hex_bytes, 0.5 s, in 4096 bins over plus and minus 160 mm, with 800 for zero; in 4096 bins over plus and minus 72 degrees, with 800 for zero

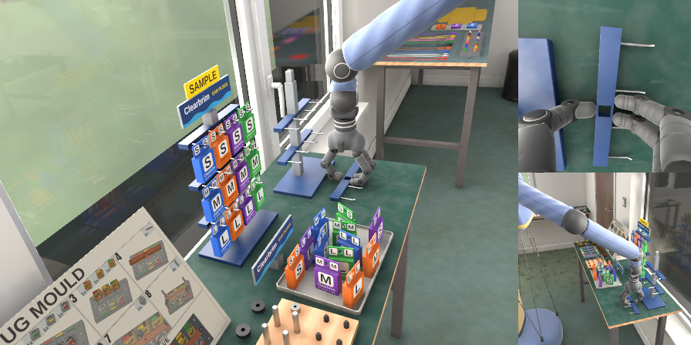R 186 690 1078, 2 100 -2, 87 -3 -49, 25, tips 0 -24 158, 15 24 160, -15 24 160. Base. Camera 692, -6 50 86, 99 13 0

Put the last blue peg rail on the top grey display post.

7FA80580E800800800F4080084D7D18007987D78007957D9800800800
